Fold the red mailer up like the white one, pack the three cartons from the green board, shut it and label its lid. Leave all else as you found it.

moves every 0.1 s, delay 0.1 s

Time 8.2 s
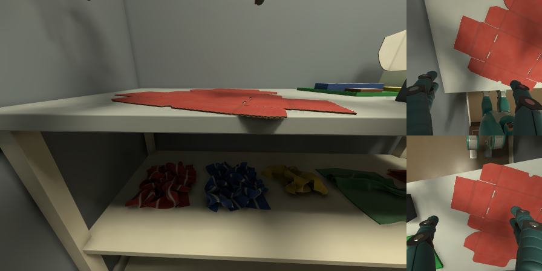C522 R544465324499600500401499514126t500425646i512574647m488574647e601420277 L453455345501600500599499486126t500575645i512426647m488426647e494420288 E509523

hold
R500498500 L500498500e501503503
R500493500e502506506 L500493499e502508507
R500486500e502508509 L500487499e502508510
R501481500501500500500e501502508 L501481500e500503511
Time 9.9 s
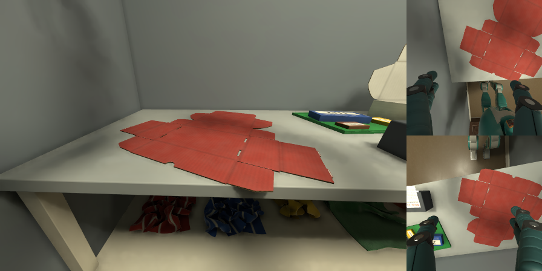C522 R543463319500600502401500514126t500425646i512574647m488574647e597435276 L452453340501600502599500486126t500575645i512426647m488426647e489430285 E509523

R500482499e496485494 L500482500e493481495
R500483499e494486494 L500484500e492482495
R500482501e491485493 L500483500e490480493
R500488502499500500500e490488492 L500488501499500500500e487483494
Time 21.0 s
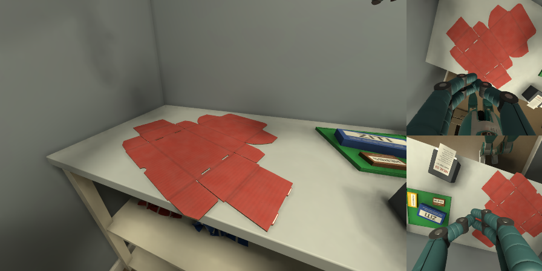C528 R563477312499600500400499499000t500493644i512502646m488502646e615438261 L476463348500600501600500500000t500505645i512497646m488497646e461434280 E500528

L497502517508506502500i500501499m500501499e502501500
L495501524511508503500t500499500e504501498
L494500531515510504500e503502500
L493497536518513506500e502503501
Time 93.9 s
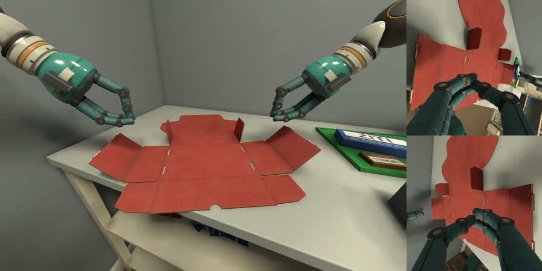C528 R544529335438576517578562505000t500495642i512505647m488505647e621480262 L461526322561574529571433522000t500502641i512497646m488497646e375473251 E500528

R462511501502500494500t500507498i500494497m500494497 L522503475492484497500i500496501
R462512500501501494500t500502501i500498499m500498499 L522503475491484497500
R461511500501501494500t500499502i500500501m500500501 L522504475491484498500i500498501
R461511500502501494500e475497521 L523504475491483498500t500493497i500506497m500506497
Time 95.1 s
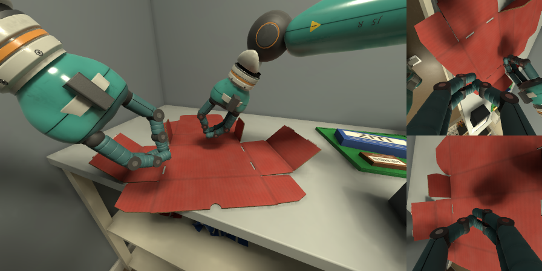C528 R505541335458588523591542506000t500496643i512505647m488505647e592481282 L484529296547579539536442573000t500504643i512495647m488495647e383481261 E500528

hold
R500510500 L500512490m500501499
R501523500 L502526477i500501499
R501529500 L503535470t500499500m500502499
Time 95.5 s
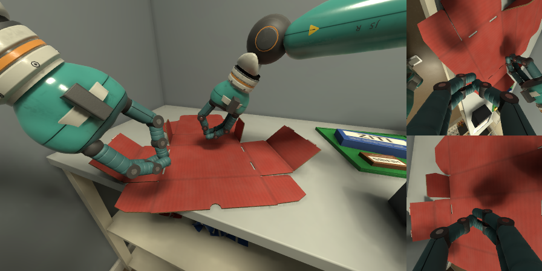C528 R505546335458588523591542506000t500496643i512505647m488505647e592483282 L484535292547579539536443574000t500504643i512495647m488495646e383486260 E500528

R500525500i500497499m500497499 L503537470i500502499
R500518500 L502535477e501528488
R500512500 L501530488
R500508500 L500527496
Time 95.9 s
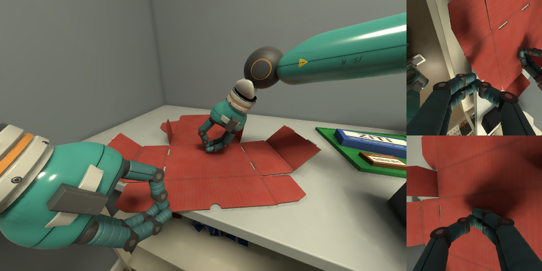C528 R505554336458588523590542506000t500496643i512504647m488504647e591488281 L486550282547579539536442573000t500504643i512495647m488495646e383498255 E500528

R501508500 L499527499
R501507500 L500520502
R500508500 L499513506
R499509500 L499506509
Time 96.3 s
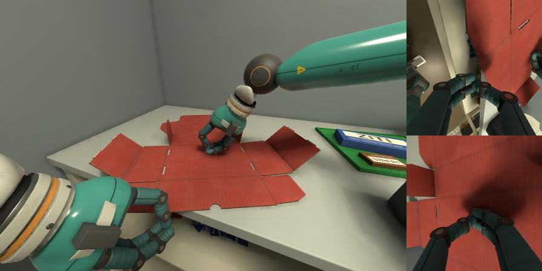C528 R505557336457588523590542506000t500495643i512504647m488501645e590489281 L485559283547579539536442574000t500504643i512495647m488495646e384504252 E500528

R499510500t500501500m500501501 L499502509
Rm500502501 L500500507t500499500
R498510499 Lm500503499
R498509499500500500500t500501499m500504502
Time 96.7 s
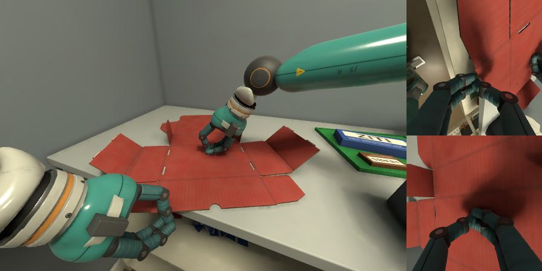C528 R505557336457588523590542506000t500495644i512503647m488499644e590489281 L485559286547579539536443574000t500504643i512495647m488495646e384503253 E500528

R498509499 Li500503499
Rt500501499 Lt500499500
Rt500501500i500498499
Rm500505503 L499499502
Rt500500499
Rt500500499m500506503 L499499502
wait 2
Rm500507503
Rt500500501 L500498501
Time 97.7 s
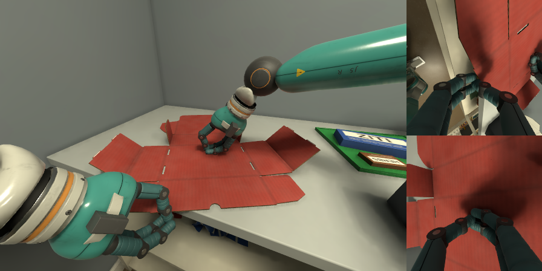C528 R505557336457587523590542506000t500493642i512502647m488499643e590489281 L485559286547579539536443574000t500504644i512496647m488496647e384503253 E500528

Rt500499500 L500495502e500494504
Rm500507504 L500492502
L500491502
Rm500508504 L500491502t500498500i500504499m500504499
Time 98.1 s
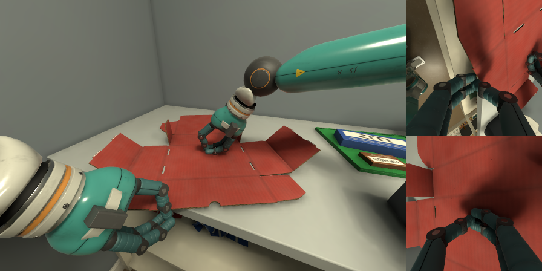C528 R505557336457587523590542506000t500492642i512502647m488499643e590490281 L485556286547579539536443574000t500503644i512496647m488496647e384501254 E500528

L500490503t500486493i500513494m500513494
L500489503t500477485i500521488m500521488
L500487503t500485490i500515492m500515492
Rt500499500 L499485504t500474480i500525484m500524485
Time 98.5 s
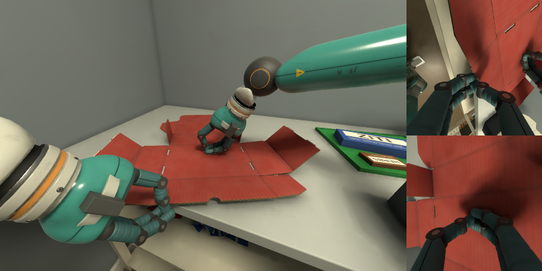C528 R505557336457587523590543507000t500492642i512502646m488499643e590490281 L485553287547579538536443574000t500499642i512497647m488498646e384499255 E500528

L499484506t500476482i500525485m500523486
Rm500509504 L500484507
L500484508t500478484e500486506
Rt500499501 L500485510t500478484m500521487e499485506
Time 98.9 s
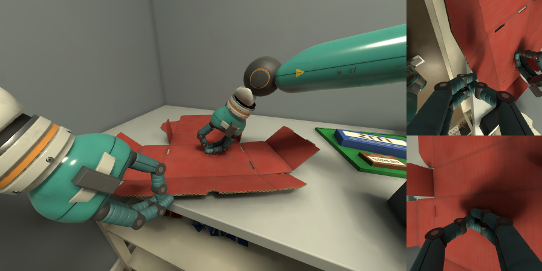C528 R505557336457587523590543507000t500492642i512502646m488498642e590490281 L485546289547579538536443574000t500496641i512497646m488500645e383493257 E500528

Rm500510505 L499484514i500525485e500485506
L499484517t500481486i500522487m500518489e500486506
L499486520t500487491i500517491m500513493e500487506
L499489522t500492495i500513494m500509496e501488505
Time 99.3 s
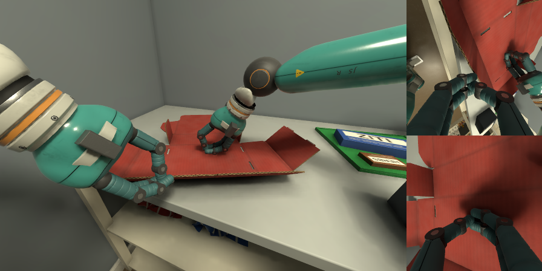C528 R505557336457587523590543507000t500491642i512502646m488498642e590490281 L485540294547579538536443574000t500496641i512497646m488500645e383489259 E500528

L498492524t500498498i500508496m500504498e502490505
L498496525t500503501i500503499m500499501e502493504
L498501524t500505502i500501500m500497502e503497505
Rt500499500 L498503524t500505501m500497501e504499505
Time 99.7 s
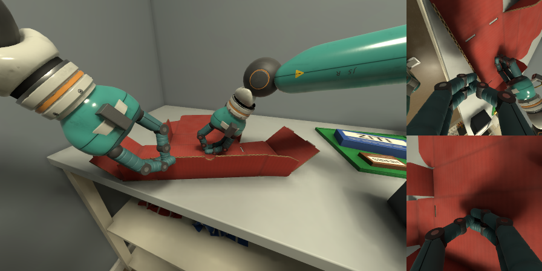C528 R505557336457587524590543507000t500491642i512502646m488499642e590490281 L484537304548579538536443573000t500500642i512496647m488498646e384484262 E500528

L498507524i500501500e504501504
L498508524i500501500e505502504
L497511522t500504501m500497501e505503504
L497514521e505505504
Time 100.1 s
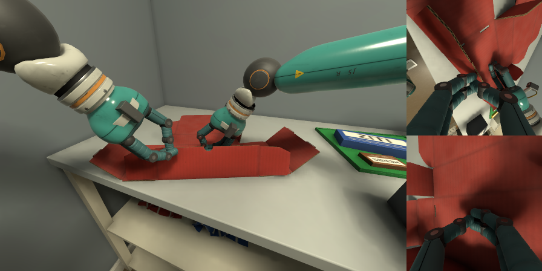C528 R505557336457587524590543507000t500491642i512502646m488498642e590490281 L483540313548579538536443573000t500501641i512497647m488498646e386484264 E500528

L498516519i500499500e505507504
L498516516e505508503
L498513511t500504501m500496501e504506502
L498509508
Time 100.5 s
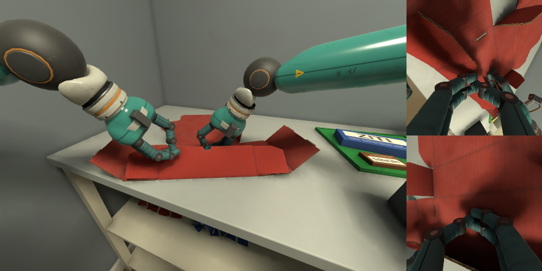C528 R505557336457587524590543507000t500491642i512502646m488498642e590490281 L483544319548579538536443573000t500502641i512499645m488498646e388487265 E500528

L499507505500499500500i500497502
L499503501
L499494494t500504502m500496502
L500488485i500496502
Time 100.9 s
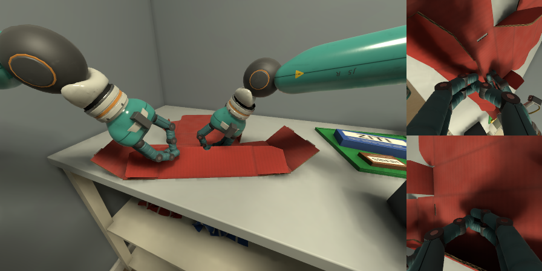C528 R505557336457587523590543507000t500491642i512502646m488498642e590490281 L483544319548579539536442573000t500503641i512499645m488496646e388487265 E500528

Ri500500499 L501486478t500504501i500495502
L502489475
L502494473m500501500
L503500472t500499500i500499500m500502499e495501495
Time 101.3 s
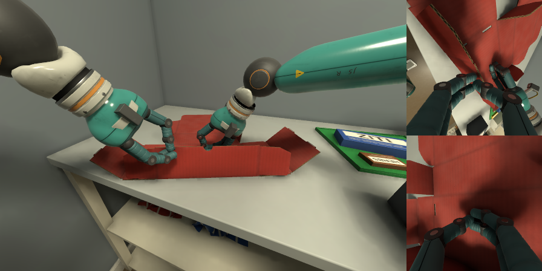C528 R505557336457587523590543507000t500491642i512502646m488498642e590490281 L483539309547579539536442574000t500506642i512495647m488494647e386485263 E500528

L502505472i500502499m500504498
L502506477t500496500i500503499m500504498
L501504487t500495499i500504498m500504498
Lt500494499i500505498m500505498
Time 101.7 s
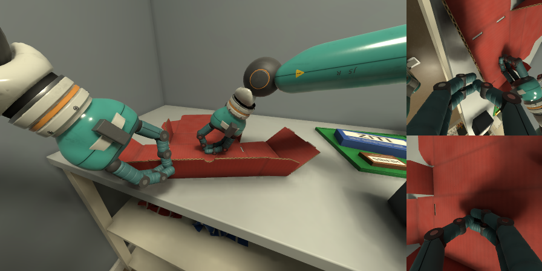C528 R505557336457587523590543507000t500491642i512502645m488498642e590490281 L484541298547579539535442574000t500505642i512496646m488496646e384488260 E500528

Lt500494499i500506498
Lt500493498i500506497m500506497
Li500506497
Lt500500501i500501500m500501500
Rt500500501 L500502500t500501501i500501500
L500502499
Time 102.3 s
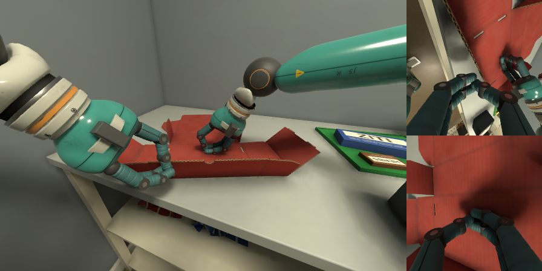C528 R505557336457587523590543507000t500491642i512502645m488498642e590490281 L484541298547579539535442574000t500504643i512496647m488496647e384488260 E500528

Lm500502499
Li500502499
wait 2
R500502498 L500497499
R500495498 L501493497t500499500
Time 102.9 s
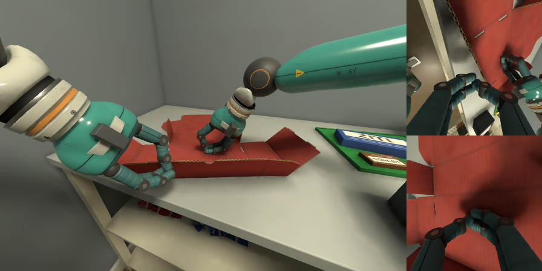C528 R505557336457587523590543507000t500491643i512502646m488499643e590489281 L484540297548579539535442574000t500504644i512496647m488496647e384488260 E500528

R501488499 L501489495
R501484500t500501500i500499500m500506502 L501488494
R500488500t500515493i500489495m500490495 L500492496
R499496499t500497502i500502501m500503501
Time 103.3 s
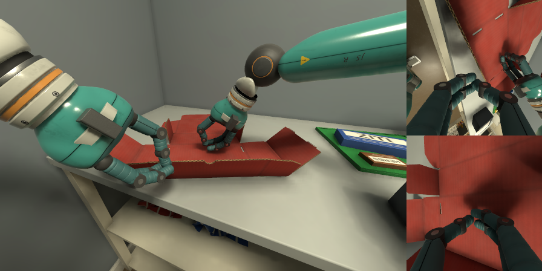C528 R505552336457587523590542506000t500491643i512502646m488507646e591487281 L485536295548579539535442573000t500504644i512496647m488495647e383486260 E500528

R500500500t500499498i500495497m500496497
Rt500491501i500500499m500502501
Rt500494500i500499499 Li500503499
Rt500499500i500498500m500498500 L500501499m500503499
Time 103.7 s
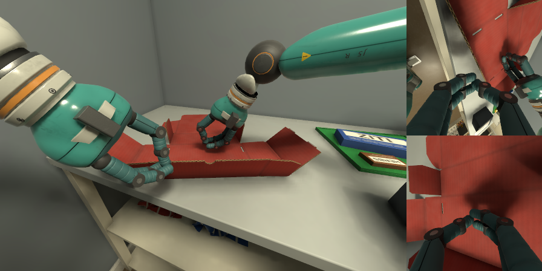C528 R505551336457588523590542506000t500489642i512500644m488504645e591486281 L484536295547579539535442573000t500504644i512496647m488495647e383485260 E500528

Rt500514493i500489494m500487494
R500502499t500526485i500480489m500479488
Rt500524485i500481488m500480488 Lt500499500i500502499m500502499
R500502500t500515491i500487492m500489493
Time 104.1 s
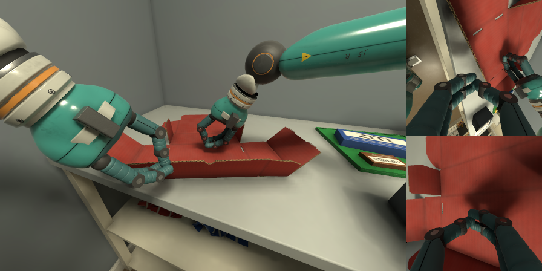C528 R505552335457588523590542506000t500496639i512496643m488498642e591486281 L484536295547579539535442574000t500504644i512496647m488496647e383486260 E500528

Rt500507496i500493496m500494497
Rt500501500i500498499m500499500
Rt500495502i500502501m500503502
R503496498500503499500t500494502i500504501m500505502 L499500500t500501501i500501499m500501499
R509488495499511497500t500488503i500513503m500513503 L498498501t500508502i500493500m500493500
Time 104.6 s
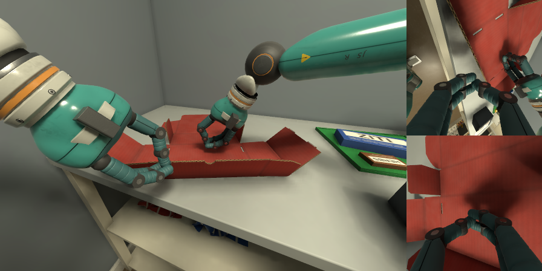C528 R505552335458588523591542506000t500493640i512498644m488500644e592486281 L484536295547579539535442574000t500504644i512496647m488495647e383485260 E500528

R515481493498516495500t500481504i500522503m500522503 L496495501t500517502i500484500m500485500
R517480492498518495500t500482504i500525503m500522503 L495495500t500520501i500482500m500482500
R517480492498519495500i500518501m500516501 L496496500
R516480492498519494500t500496501m500508500 L496496501
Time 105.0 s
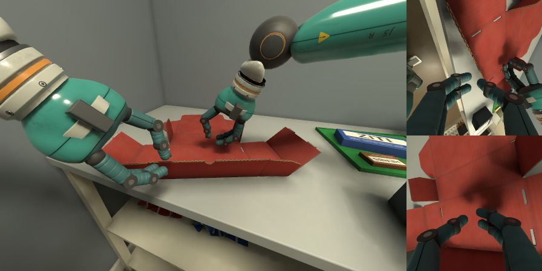C528 R511545333468590529592537487022t500477644i512515647m488517647e595481281 L483535295547579539536442574016t500517646i512484647m488484647e382484259 E500528

R516479493498518494500i500503500e501480502 L495495501
R516479493498518495500e500480502 L495495501
R516481492497519495500t500501500m500499500 L494495501499499501500
R516484492497519495500m500499500 L491493502497496503500
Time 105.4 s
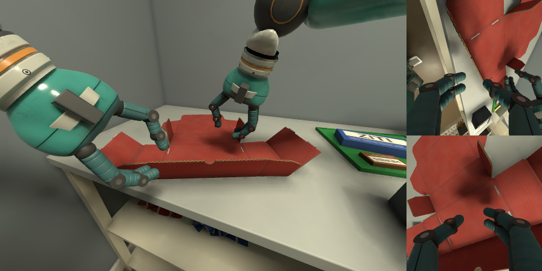C528 R518536330485593534588528461035t500473645i512524647m488525647e596473281 L481532295547579539536442574030t500524645i512477647m488477647e380481258 E500528

R515487492497518496500 L490492503494493506500
R513491491497516496500 L491494504492490508500e510487513
R512495491497515497500t500501501 L492497504491487510500e515489518
R510498492497513498500t500502501 L493499504491486511500
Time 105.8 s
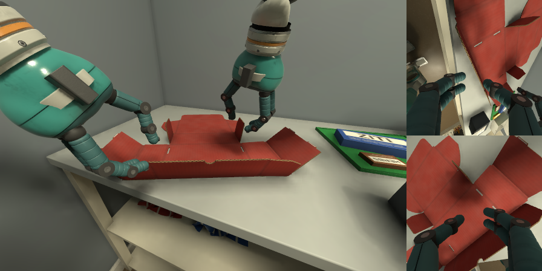C528 R526530326502595532574520436034t500473645i512524647m488524647e596468281 L476530297535586536531453583031t500525645i512477647m488477647e384476262 E500528

R509500493497512499500 L495500504491487511500
R508500493498512499500t500501500 L495500504491487510500
R510501491497513498500 L495500504491487510500
R512502488496515498500 L496501503491488510500
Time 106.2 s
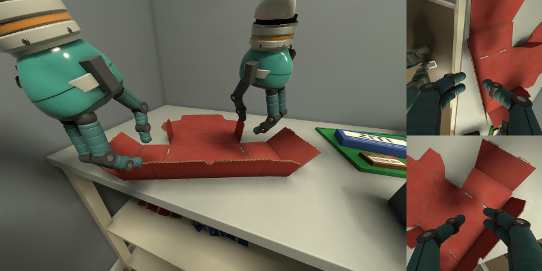C528 R530529322509596527560516422032t500475646i512524647m488524647e596467281 L473530298514595529519469593031t500525645i512477647m488477647e392474270 E500528

R513503487496518499500 L497501503492488509500
R514504487496519499500 L497501504492488509500
R514504487496519498500 L496501504492489509500
R514503487496519498500 L496501504492489509500
